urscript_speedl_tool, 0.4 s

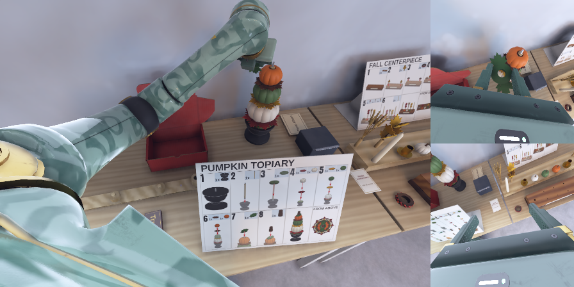R 597 267 207, -1 76 64, 100 0 3, 110. L 110 297 562, 23 68 69, 95 -1 -31, 41. Base. Head 33 50. Camera 1476, 0 77 64, 100 0 0

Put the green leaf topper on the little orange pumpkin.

speedl(in_tool([0.000, 0.000, 0.000, 0.00, 0.00, 0.00]), a=5) # right
rq_move(1) # right
speedl(in_tool([0.053, 0.050, 0.063, -0.01, -0.02, 0.00]), a=5) # left
rq_move(183) # left
set_base([0.000, 0.000, 0.000])
set_head([0.00, 0.00])
